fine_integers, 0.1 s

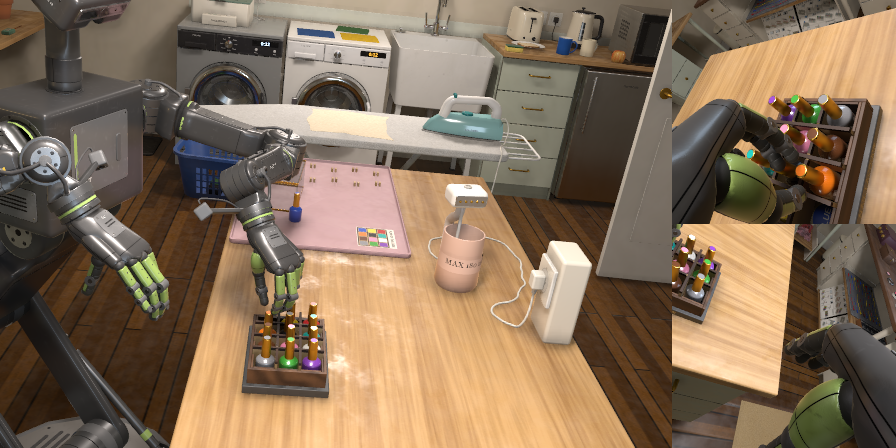R 387 -314 1057, 0 0 -100, 99 15 0, 96, tips 15 -12 123, 21 106 124, 4 106 125, -13 107 122, -28 104 102. L 503 -50 950, 5 -1 -100, -92 38 -5, 20, tips 16 -29 125, 23 -65 126, 7 -64 125, -10 -41 65, -21 -39 59. Base. Camera 969 -1081 1626, -30 86 -41, 92 38 11
38708,-31364,105702,20524,23768,79,9600,1498,-1205,12306,2111,10566,12424,395,10633,12532,-1254,10669,12162,-2815,10437,10222,50303,-5045,94979,-17289,25767,-493,2049,1556,-2891,12470,2346,-6460,12588,660,-6419,12541,-955,-4077,6533,-2102,-3917,5931,0,0,0

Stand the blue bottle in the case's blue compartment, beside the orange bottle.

38701,-31344,105705,20518,23762,67,9600,1492,-1200,12307,2112,10562,12425,393,10631,12533,-1256,10666,12164,-2816,10434,10224,49391,-2132,96819,-17303,25767,-488,2448,1456,-2690,12470,2343,-6669,12588,659,-6718,12541,-955,-3976,6605,-2117,-3924,5867,-17,13,1
